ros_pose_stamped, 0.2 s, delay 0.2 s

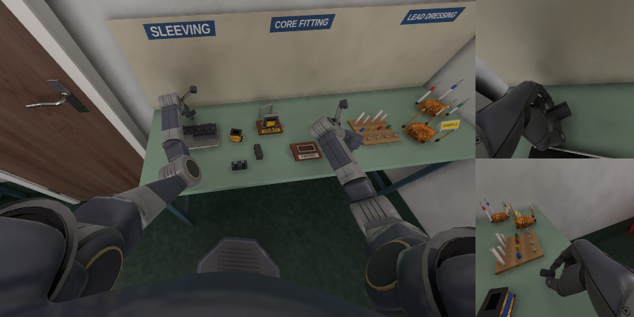R 593 -441 871, 58 -38 -72, -49 -87 6, 4, tips 15 32 125, 16 59 126, 7 44 66, -10 42 59, -22 40 54. L 733 291 832, 22 -27 -94, -78 -62 0, 15, tips 17 -25 106, 17 -67 107, 6 -44 67, -10 -41 59, -21 -41 53. Base. Head 4 57. Camera 104 4 1424, 54 4 -84, 7 -100 0
right_pose: {position: {x: 0.5925, y: -0.4407, z: 0.8713}, orientation: {x: 0.900, y: -0.224, z: 0.353, w: 0.121}}
right_gripper: {position: 0.0044}
right_thumb: {thumb_x: 0.0153, thumb_y: 0.0324, thumb_z: 0.1246}
right_index: {index_x: 0.0161, index_y: 0.0591, index_z: 0.1259}
right_middle: {middle_x: 0.0067, middle_y: 0.0444, middle_z: 0.0664}
right_ring: {ring_x: -0.0097, ring_y: 0.0418, ring_z: 0.0595}
right_little: {little_x: -0.0215, little_y: 0.0404, little_z: 0.0538}
left_pose: {position: {x: 0.7329, y: 0.2912, z: 0.8316}, orientation: {x: 0.886, y: -0.429, z: 0.159, w: 0.076}}
left_gripper: {position: 0.0152}
left_thumb: {thumb_x: 0.0169, thumb_y: -0.0251, thumb_z: 0.1060}
left_index: {index_x: 0.0174, index_y: -0.0665, index_z: 0.1072}
left_middle: {middle_x: 0.0061, middle_y: -0.0439, middle_z: 0.0665}
left_ring: {ring_x: -0.0097, ring_y: -0.0414, ring_z: 0.0590}
left_little: {little_x: -0.0214, little_y: -0.0405, little_z: 0.0532}
base: {forward: 0.0000, left: 0.0000, turn_left: 0.000}
head: {pan: 0.067, tilt: 0.997}

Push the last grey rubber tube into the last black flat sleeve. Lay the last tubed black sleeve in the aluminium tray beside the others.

right_pose: {position: {x: 0.5883, y: -0.3638, z: 0.9030}, orientation: {x: 0.914, y: -0.077, z: 0.375, w: 0.132}}
right_gripper: {position: 0.0000}
right_thumb: {thumb_x: 0.0163, thumb_y: 0.0415, thumb_z: 0.1216}
right_index: {index_x: 0.0171, index_y: 0.0511, index_z: 0.1228}
right_middle: {middle_x: 0.0067, middle_y: 0.0445, middle_z: 0.0656}
right_ring: {ring_x: -0.0106, ring_y: 0.0419, ring_z: 0.0578}
right_little: {little_x: -0.0212, little_y: 0.0410, little_z: 0.0533}
left_pose: {position: {x: 0.7173, y: 0.2726, z: 0.8658}, orientation: {x: 0.848, y: -0.491, z: 0.185, w: 0.077}}
left_gripper: {position: 0.0119}
left_thumb: {thumb_x: 0.0169, thumb_y: -0.0271, thumb_z: 0.1060}
left_index: {index_x: 0.0174, index_y: -0.0647, index_z: 0.1070}
left_middle: {middle_x: 0.0061, middle_y: -0.0438, middle_z: 0.0669}
left_ring: {ring_x: -0.0098, ring_y: -0.0417, ring_z: 0.0592}
left_little: {little_x: -0.0211, little_y: -0.0404, little_z: 0.0539}
base: {forward: 0.0001, left: -0.0002, turn_left: 0.000}
head: {pan: 0.068, tilt: 0.995}
